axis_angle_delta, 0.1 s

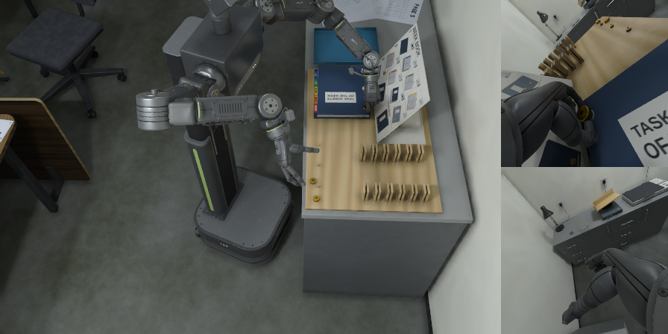R 495 -343 517, 83 20 -53, -4 -91 -41, 81, tips 13 -10 103, 18 89 104, 3 90 105, -11 90 102, -24 88 86. L 488 333 45, 0 -1 -100, -46 89 -1, 15, tips 14 -20 91, 15 -58 92, 5 -37 54, -8 -34 49, -19 -34 44. Base. Camera 765 -1049 1624, -31 48 -82, 89 44 -8

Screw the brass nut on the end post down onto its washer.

right position: 0.0 0.0 0.0; rotation: 0.78 0.47 -0.40 0.1
left position: 0.1 0.0 0.1; rotation: 0.01 -0.03 1.00 24.5; gripper: 1.5; thumb: 0.0 -0.1 0.0; index: -0.1 -0.1 0.0; middle: 0.0 0.0 0.5; ring: 0.0 0.0 0.3; little: 0.0 0.0 0.2
base: 0.0 0.0 0.0
